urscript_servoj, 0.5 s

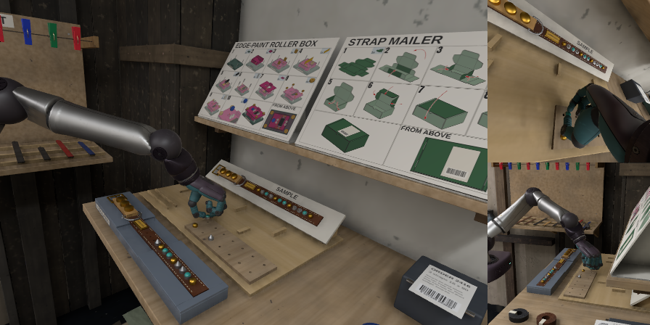R joints -42 54 -78 93 -110 -44 153, 630 -83 29, 0 0 -100, 90 -43 0, 2, tips 18 33 107, 18 57 109, 6 43 68, -10 40 60, -21 40 55. Torso joints 566. Base. Camera 207 -605 402, 69 66 -30, 71 -70 8
servoj([-0.7279, 0.9382, -1.3559, 1.6271, -1.9271, -0.7606, 2.6784])
rq_move(249)
set_thumb([0.018, 0.033, 0.107])
set_index([0.018, 0.057, 0.109])
set_middle([0.006, 0.043, 0.068])
set_ring([-0.010, 0.040, 0.060])
set_little([-0.021, 0.040, 0.055])
set_torso([0.566])
set_base([0.000, 0.000, 0.0000])

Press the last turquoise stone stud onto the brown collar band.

servoj([-0.9266, 0.7628, -1.4934, 1.9150, -1.9716, -0.6988, 2.5462])
rq_move(254)
set_thumb([0.018, 0.037, 0.105])
set_index([0.019, 0.053, 0.106])
set_middle([0.006, 0.044, 0.065])
set_ring([-0.011, 0.042, 0.058])
set_little([-0.021, 0.041, 0.052])
set_base([0.000, 0.000, 0.0003])
